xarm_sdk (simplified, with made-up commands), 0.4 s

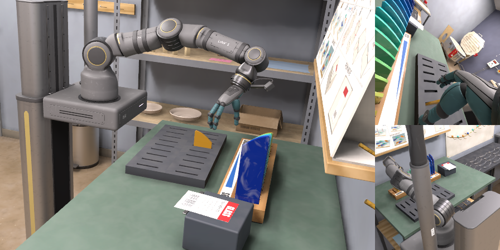R 544 -136 111, 1 0 -100, -66 -75 0, 74, tips 12 -4 105, 18 82 106, 3 83 106. Base. Camera 704 -1255 498, -23 91 -34, 96 27 8
arm.set_servo_cartesian([543.5, -135.7, 110.8, -179.8, -0.3, -41.3])
arm.set_gripper_position(782)
arm.move_thumb(12.4, -4.0, 104.6)
arm.move_index(17.5, 82.4, 105.6)
arm.move_middle(3.3, 83.1, 105.6)
base.move(0.0, 0.0, 0.0)

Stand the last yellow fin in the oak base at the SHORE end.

arm.set_servo_cartesian([506.0, -137.5, 102.7, -180.1, 0.0, -64.8])
arm.move_thumb(12.5, -3.9, 104.7)
arm.move_index(17.5, 82.3, 105.7)
arm.move_middle(3.1, 83.6, 105.5)
base.move(0.2, 0.1, 0.0)
